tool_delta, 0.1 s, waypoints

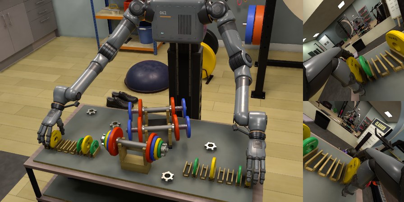R -528 916 1183, -6 98 -21, -42 -22 -88, 96, tips 17 -12 122, 29 106 123, 6 107 125, -18 107 121. L 339 916 892, -11 94 -33, 18 34 92, 96, tips 17 13 122, 29 -106 123, 6 -107 125, -18 -107 121. Base. Camera 1727, -3 53 85, 100 6 0

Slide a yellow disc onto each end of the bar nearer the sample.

R500500501500500499484t500516502i499493502m500490500r501490500 L500500500500499500491t500490502i499509501m500511500r501510500 B500500500
